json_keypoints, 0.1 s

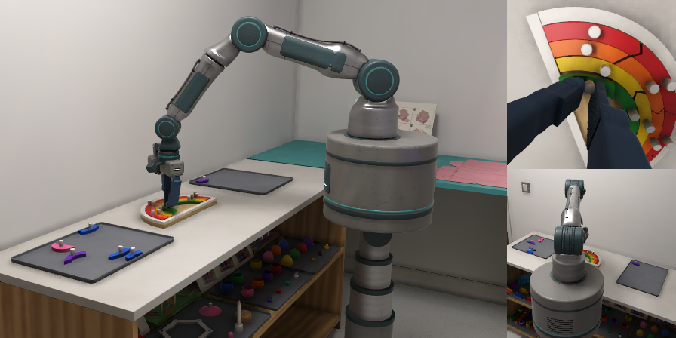R 664 73 809, 0 0 -100, 63 -78 0, 10. Base. Camera 195 1769 1332, 11 -97 -23, -99 -12 2
{"arm": {"points": [664.3, 73.6, 928.9, 654.2, 85.1, 809.0, 673.2, 61.6, 808.9]}, "base": [0.0, 0.0, 0.000]}

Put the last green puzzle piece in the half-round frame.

{"arm": {"points": [664.2, 73.7, 923.3, 654.9, 84.2, 803.3, 672.4, 62.5, 803.3]}, "base": [0.0, -0.2, 0.000]}
